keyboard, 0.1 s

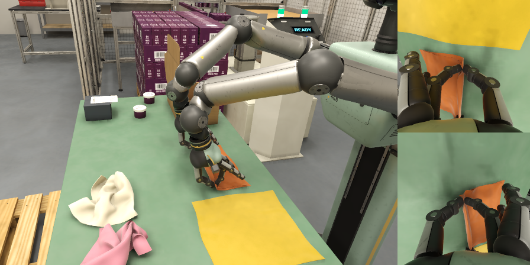R 10 564 925, 28 96 8, 92 -29 24, 0, tips 0 -9 145, 23 78 145, 0 8 146, -23 77 145. L 69 563 712, 29 96 7, -92 30 -25, 0, tips 0 6 145, 23 -87 141, 0 -11 146, -23 -78 145. Base. Camera 587, 2 48 88, 100 -4 0

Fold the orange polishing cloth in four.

R> a1 L> a1
